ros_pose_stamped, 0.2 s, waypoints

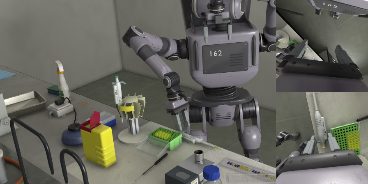R 488 -247 60, 23 17 -96, 70 -71 5, 41. L 274 -54 375, 0 0 -100, 0 100 0, 94. Camera 2086 -325 912, -92 -6 -39, -2 99 -10
right_pose: {position: {x: 0.4878, y: -0.2469, z: 0.0599}, orientation: {x: -0.914, y: -0.380, z: -0.139, w: 0.032}}
right_gripper: {position: 0.0409}
left_pose: {position: {x: 0.2741, y: -0.0541, z: 0.3751}, orientation: {x: 0.000, y: -1.000, z: 0.000, w: 0.000}}
left_gripper: {position: 0.0940}

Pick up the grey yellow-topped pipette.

right_pose: {position: {x: 0.4959, y: -0.2408, z: 0.0214}, orientation: {x: -0.914, y: -0.378, z: -0.142, w: 0.031}}
left_pose: {position: {x: 0.2742, y: -0.0541, z: 0.3751}, orientation: {x: 0.000, y: -1.000, z: 0.000, w: 0.000}}
